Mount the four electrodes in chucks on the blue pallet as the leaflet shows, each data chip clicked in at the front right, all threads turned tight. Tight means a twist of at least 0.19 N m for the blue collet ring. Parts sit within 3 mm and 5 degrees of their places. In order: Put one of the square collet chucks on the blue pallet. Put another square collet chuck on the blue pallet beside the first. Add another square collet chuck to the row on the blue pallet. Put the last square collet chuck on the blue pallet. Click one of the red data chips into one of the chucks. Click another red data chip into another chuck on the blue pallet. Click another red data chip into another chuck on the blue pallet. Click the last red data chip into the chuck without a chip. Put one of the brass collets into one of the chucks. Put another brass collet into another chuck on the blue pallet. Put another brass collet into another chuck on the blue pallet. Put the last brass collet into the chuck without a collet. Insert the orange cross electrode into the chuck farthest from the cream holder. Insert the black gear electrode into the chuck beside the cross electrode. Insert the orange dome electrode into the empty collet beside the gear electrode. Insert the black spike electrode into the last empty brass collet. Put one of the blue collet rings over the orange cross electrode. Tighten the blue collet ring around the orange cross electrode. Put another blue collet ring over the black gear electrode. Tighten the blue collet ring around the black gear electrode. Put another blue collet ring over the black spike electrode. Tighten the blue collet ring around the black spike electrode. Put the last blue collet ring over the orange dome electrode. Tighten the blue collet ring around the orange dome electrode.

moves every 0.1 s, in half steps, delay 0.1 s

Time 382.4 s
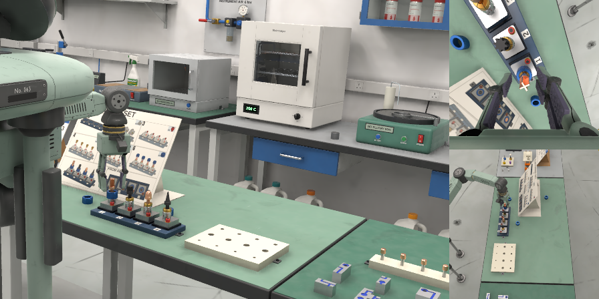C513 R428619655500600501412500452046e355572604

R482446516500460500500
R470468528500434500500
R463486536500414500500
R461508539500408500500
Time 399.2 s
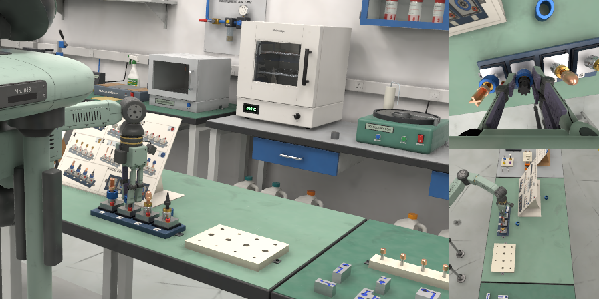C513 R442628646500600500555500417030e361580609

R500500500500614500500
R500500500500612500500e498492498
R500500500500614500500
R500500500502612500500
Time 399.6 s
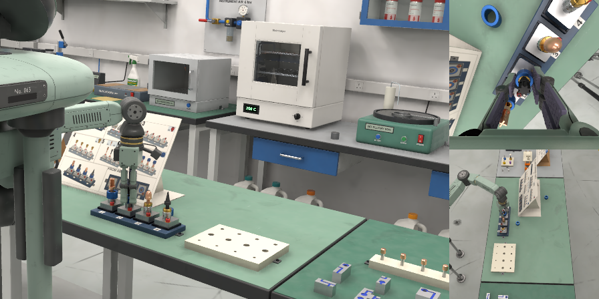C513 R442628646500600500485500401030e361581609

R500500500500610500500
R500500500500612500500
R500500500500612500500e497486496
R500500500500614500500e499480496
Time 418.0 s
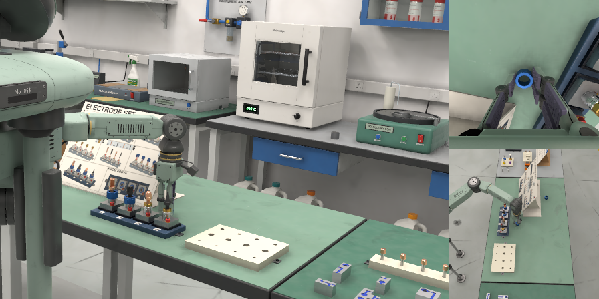C513 R469641661500600500471500404030e389579618

hold
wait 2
R500478500
R500458498500494500500
R500446486500464500500
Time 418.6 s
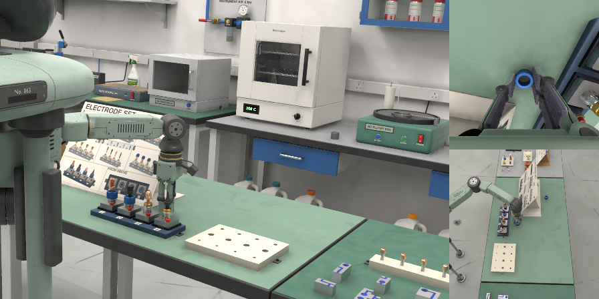C513 R469640661500600500470500404030e389579618

R501448474500432500500
R502448466500412500500
R503448462500402500500
R501450462498400500500
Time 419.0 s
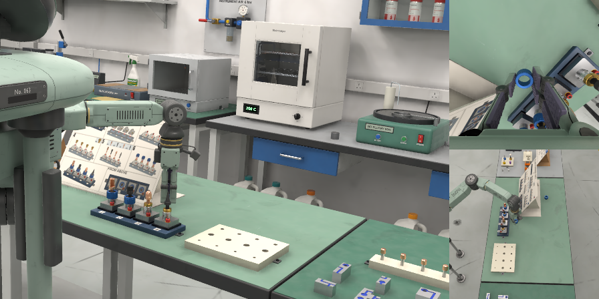C513 R469627655500600501522501403030e387568615

R501450464498400500500e494466487
R503450462498398500500e495478491
R503452462498400502500e497486494
R501450462498400502500e497486494
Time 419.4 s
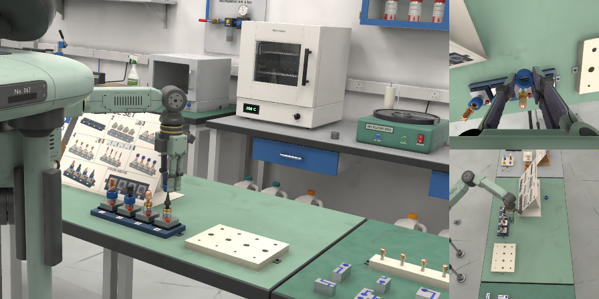C513 R470616647500600500582500443030e386562613

R501452462500400500500e495486493
R501460464500402500500e495486493
R502470466498406500500e497484492
R502486466498404500500e496496498
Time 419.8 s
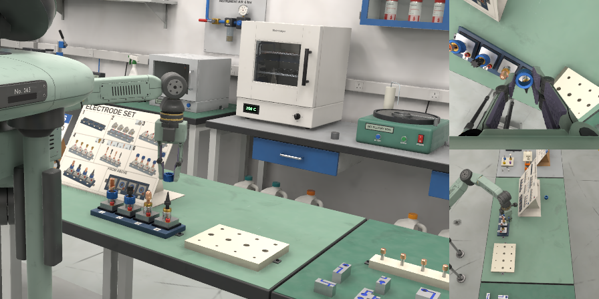C513 R470607639500600500599500512030e385559611

R503498464500402502500e494500499
R501508462500400500500e492506501
R501514462500404500500e490498497
R502528470498420500500
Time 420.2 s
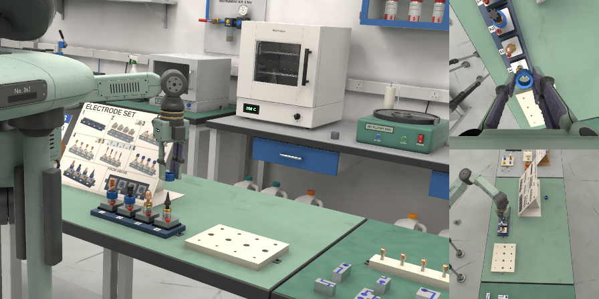C513 R470606632500600501574500568030e383559611

R503536480498444500500
R501538492498472500500
R498530498
R500516500
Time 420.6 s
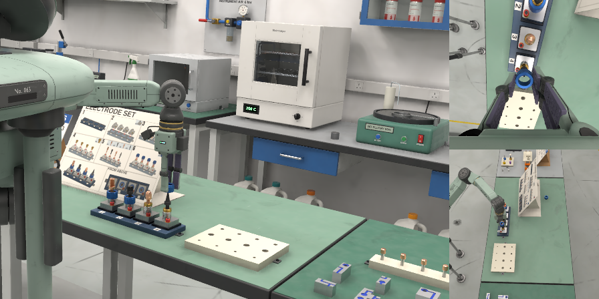C513 R471613627500600500539500592030e382559610

R500506498
hold
hold
hold
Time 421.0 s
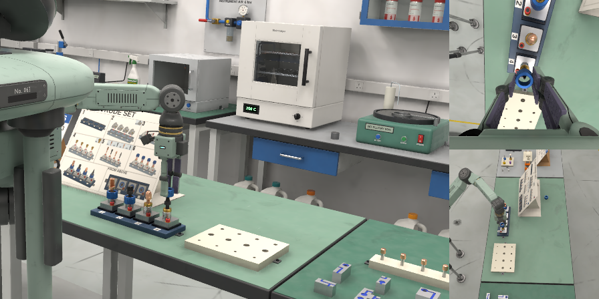C513 R470615627500600499538500592030e382560611

R500502500
R500506500
R500508500
R502510500
R502512500
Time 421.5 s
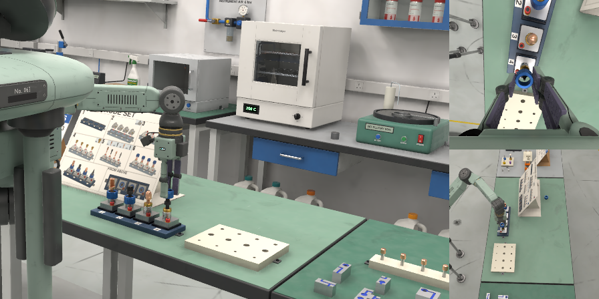C513 R471617627500600499538500592030e382560611

R500512500
R500510500
R500510500
R500510500
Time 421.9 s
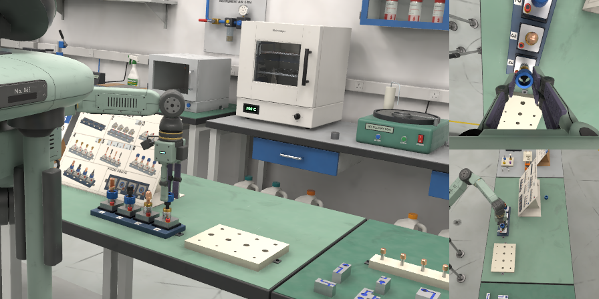C513 R471619627500600499538500592030e382561611

R500512500
R500512500
R500510500
R500510500
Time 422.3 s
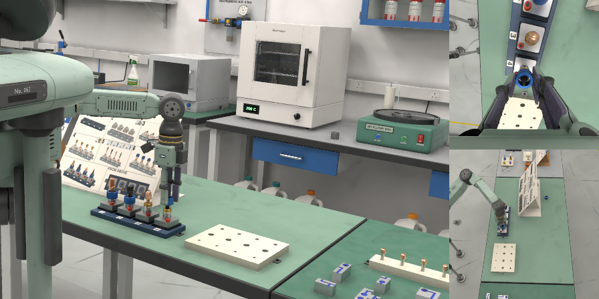C513 R471622627500600500538500592030e382562612

R500512500
R500512500
R500510500
R500510500
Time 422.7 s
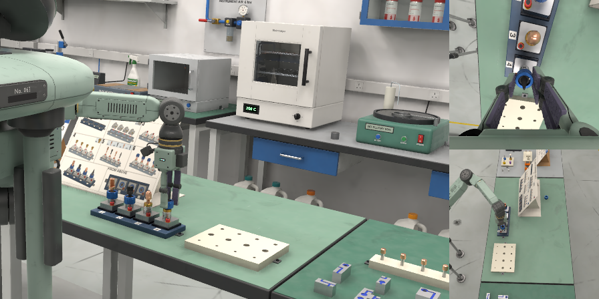C513 R471624627500600499538501592030e382563612

R498510500
R498510500
R500512502
R500512500
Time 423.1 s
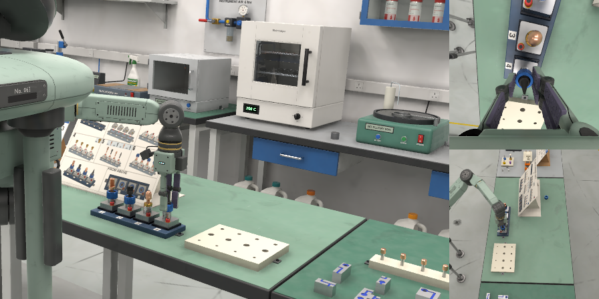C513 R470626627500600500538500592030e381564612

R500510500
R500506500
R500506500500500500500
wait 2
R500506500500546500500
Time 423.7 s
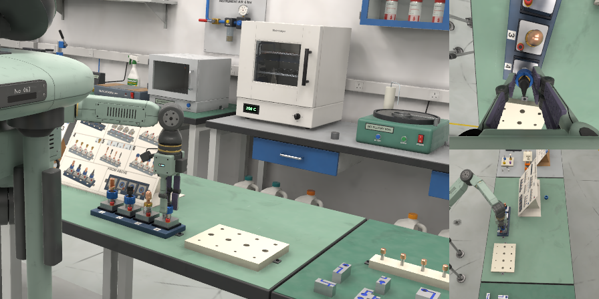C513 R470627627500600500538500592030e381564613

R500506500500592500500e498534512
R500506500500612500500
R500506500500614500500
R500506500500616500500
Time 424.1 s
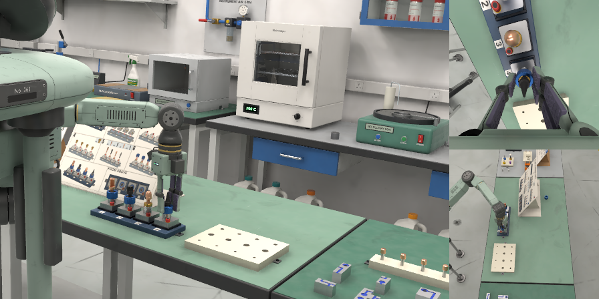C513 R470627627500600500585500552030e381571615

R500506500500616500500
R500506500500612500500
R500506500500616500500e501534508
R500506500500614500500
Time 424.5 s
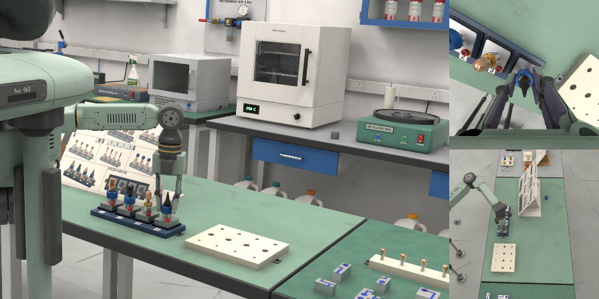C513 R470627627500600500596500471030e381576616

R500506500500614500500
R500506500500614500500
R500506500500616500500
R500506500500614500500
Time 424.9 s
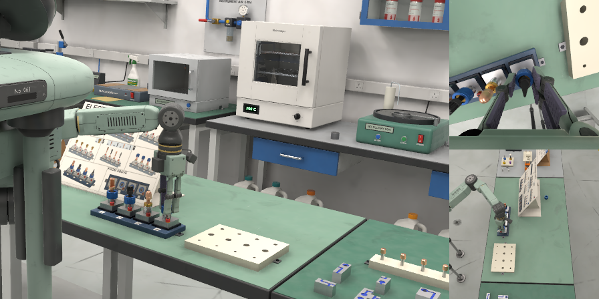C513 R470628627500600500552500415030e382580617

R500506500500614500500e500494498
R500506500500612500500
R500506500500616500500
R500506500500616500500
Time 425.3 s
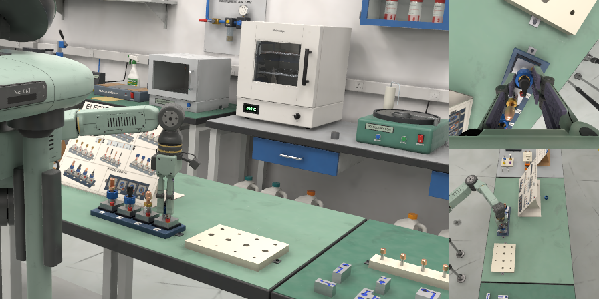C513 R471628627500600500462500407030e382581617

R500506500500614500500e498490498
R500506500500612500500
R500506500500616500500
R500506500500616500500
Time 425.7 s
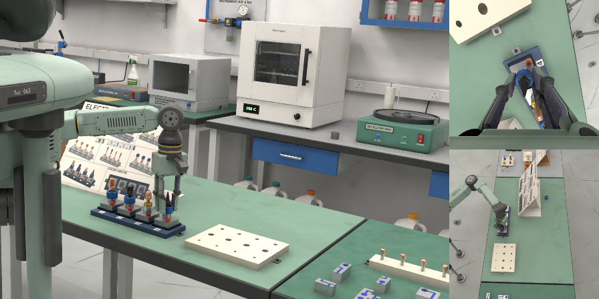C513 R471628627500600500411500455030e382581617

R500506500500614500500e498498500
R500506500500616500500e498486498
R500506500500606500500
R500506500500566500500
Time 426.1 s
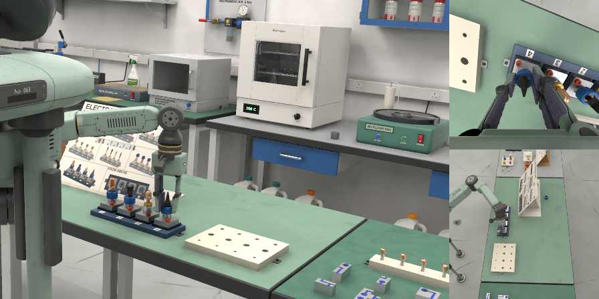C513 R471628627500600500411500546030e382581617

R500504500500524500500
hold
R500504500500502500500
hold
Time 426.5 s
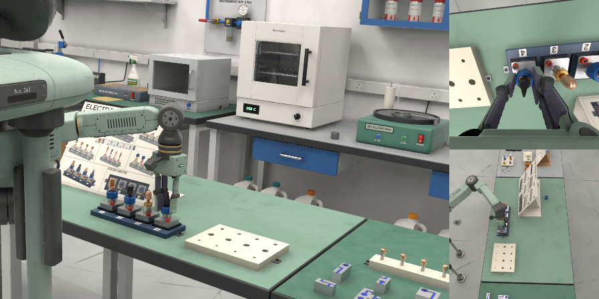C513 R471628627500600500422500562030e382582617

R500500500500500500500
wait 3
R500500500500500500510
R500500500500500500508
hold
